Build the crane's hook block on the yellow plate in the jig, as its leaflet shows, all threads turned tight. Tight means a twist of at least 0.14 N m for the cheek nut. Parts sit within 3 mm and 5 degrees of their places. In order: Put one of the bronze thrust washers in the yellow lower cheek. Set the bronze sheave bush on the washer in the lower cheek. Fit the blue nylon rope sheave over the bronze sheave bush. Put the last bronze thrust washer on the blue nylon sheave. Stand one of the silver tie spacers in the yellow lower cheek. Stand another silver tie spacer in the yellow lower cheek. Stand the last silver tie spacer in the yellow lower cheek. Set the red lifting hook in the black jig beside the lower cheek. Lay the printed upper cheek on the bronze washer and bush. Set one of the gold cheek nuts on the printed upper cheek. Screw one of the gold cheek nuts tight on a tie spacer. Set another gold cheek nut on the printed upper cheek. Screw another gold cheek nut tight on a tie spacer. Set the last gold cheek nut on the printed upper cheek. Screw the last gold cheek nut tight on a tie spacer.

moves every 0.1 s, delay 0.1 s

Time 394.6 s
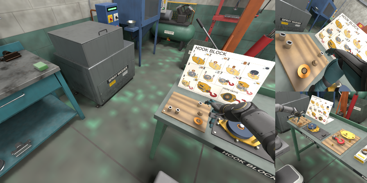C544 R587626335494600504518497598081t513469589i518610590m504610591e558549242

R490523504496488493500
R497514502
hold
hold
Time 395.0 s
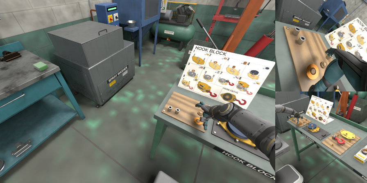C544 R584632336500600500508500600081t513469589i518610590m504610591e563550243

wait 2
Rt500502503i500497503m500499501
Rt500508507i501491508m501494505
Rt502514511i502487510m501487510
Rt500517511i502480512m502487510
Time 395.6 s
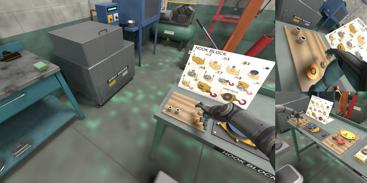C544 R584632336500600500508500600081t513473593i518605595m504607594e563550243

Rt500514508i501487507m501486509
Rm501490505
Ri500498501
Rm500497501
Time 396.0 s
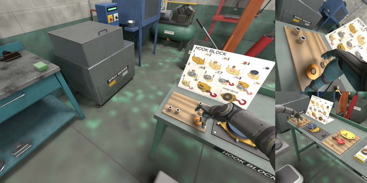C544 R584632336500600500508500600081t513489603i520590604m505592604e563550243

R501501500t500504502i500493502m500496501
R501505499t500509501i500486501m500491500
R501510499t500514501i500486501m500487500
R501513499t500511501i500496500m500488500
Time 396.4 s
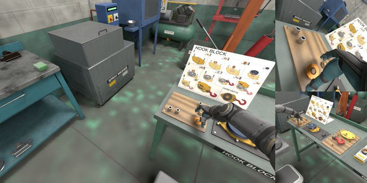C544 R584633336500600500508500600075t513494604i520579606m505584605e563550244

R501513500t500508500i500497500m500495500
R501512500t499500500i500499500
R501511500t500506500i500491500m500494500
Rt500497499i500499500m500498500
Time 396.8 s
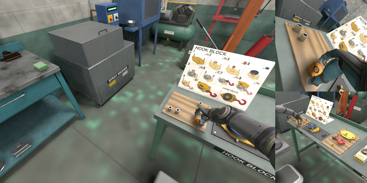C544 R584637336500600500508500600060t513503606i520575605m505576605e566551245

Rt500498499
Rt500497499
Rt500501499
Rt500511500i500494500m500494500
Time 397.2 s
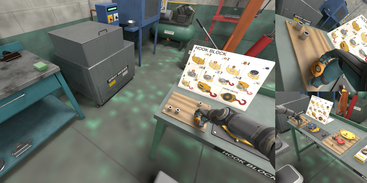C544 R584639336500600500508500600059t513503605i520574606m505574605e566551245

Rt500500499i501500500m500500501
Rt500503500i500496500m500496500
Rt500503500i500496500m500495500
Ri500496500
